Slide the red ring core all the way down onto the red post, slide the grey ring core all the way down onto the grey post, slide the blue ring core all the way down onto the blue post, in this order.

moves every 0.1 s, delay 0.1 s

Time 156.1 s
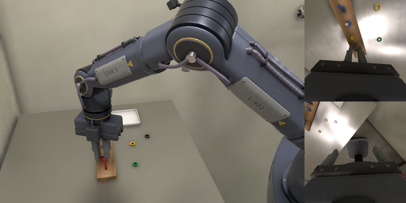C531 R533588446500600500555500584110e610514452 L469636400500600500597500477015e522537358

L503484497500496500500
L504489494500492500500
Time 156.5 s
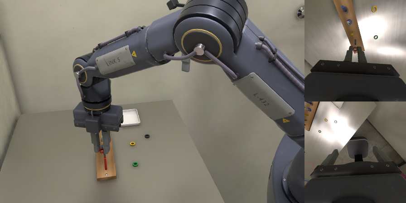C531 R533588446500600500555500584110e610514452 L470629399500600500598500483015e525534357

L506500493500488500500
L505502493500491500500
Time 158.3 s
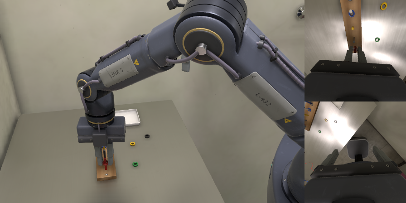C531 R533588446500600500555500584110e610514452 L472637395501600500600499503015e525534357

L501510500500500500514
L501504500500500500511
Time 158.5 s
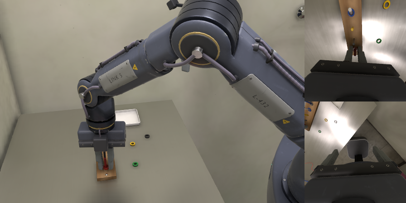C531 R533588446500600500555500584110e610514452 L472640395501600500600499503015e524536357

hold
hold
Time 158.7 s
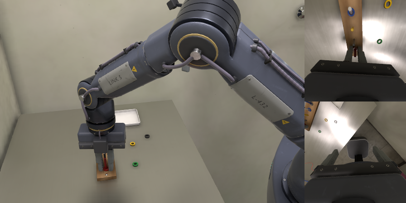C531 R533588446500600500555500584110e610514452 L472641395501600500600499503015e523537357

hold
hold
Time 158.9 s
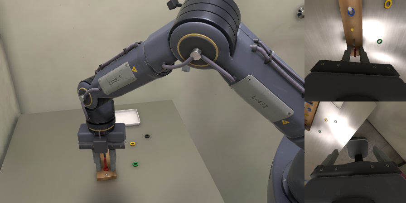C531 R533588446500600500555500584110e610514452 L472641395501600500600499503026e523537357

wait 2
L502493500
L502487500
L501479500
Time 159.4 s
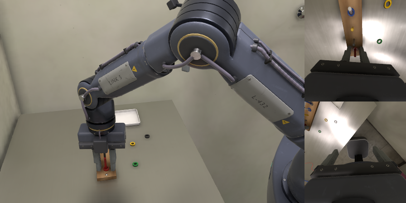C531 R533588446500600500555500584110e610514452 L472640395501600500600499503026e523536357

L500474502
L499474511500498501500
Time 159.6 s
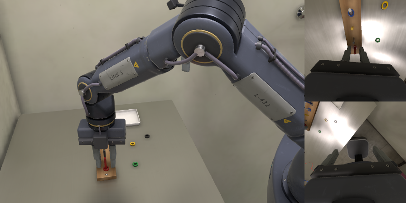C531 R533588446500600500555500584110e610514452 L472637395501600500600499503026e525535356

L497478522500497501500
R502500501 L494485536500494500500
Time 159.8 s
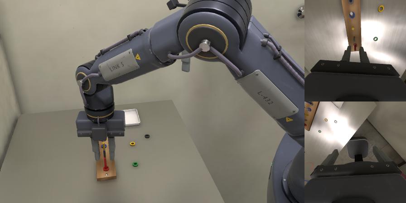C531 R533587446500600500555500584110e610514452 L472631397500600500600500504026e526533357

L491491548500492500500
L492499551500491500500
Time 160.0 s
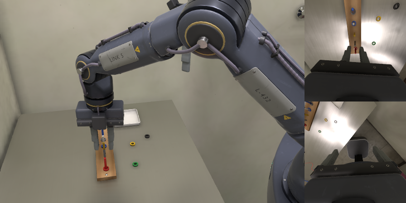C531 R533588446500600500555500584110e610514452 L470628404500600500600500507026e526534361

L492504548500492500500
L494511537500494500500
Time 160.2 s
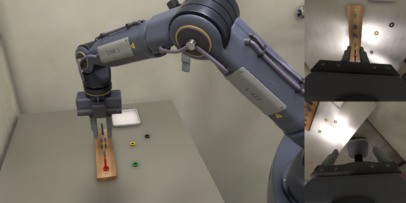C531 R533588446500600500555500584110e610514452 L468627415500600500599500514026e523538368

L496515526500496500500
L499516514
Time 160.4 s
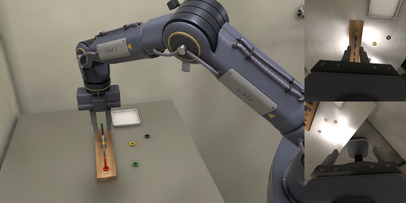C531 R533588446500600500555500584110e610514452 L466629423501600500598500518026e521542375

L500513505
L501509500
